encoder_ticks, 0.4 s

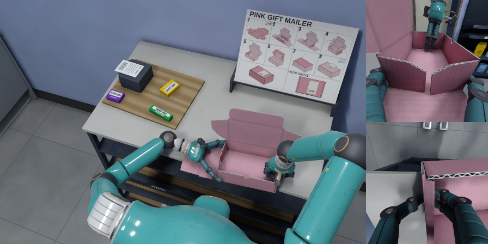R joints 123 44 -138 109 -79 27 159, 456 -147 879, 17 7 -98, -9 99 6, 9, tips 0 -14 144, 12 13 145, -12 13 145. L joints 32 39 -30 89 116 -57 12, 448 54 876, 6 -96 -27, -100 -7 0, 126, tips 0 82 141, 12 -80 142, -12 -79 143. Torso joints 484. Base. Camera -259 -159 2129, 53 28 -80, 37 -93 -8
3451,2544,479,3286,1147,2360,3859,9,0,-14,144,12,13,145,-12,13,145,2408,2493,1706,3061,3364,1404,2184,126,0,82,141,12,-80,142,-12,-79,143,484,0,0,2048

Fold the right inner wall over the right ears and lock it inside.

3459,2558,456,3333,985,2308,4010,0,0,-8,142,12,9,144,-12,9,144,2407,2492,1705,3059,3363,1406,2184,126,0,75,144,12,-78,144,-12,-74,146,485,0,0,2048
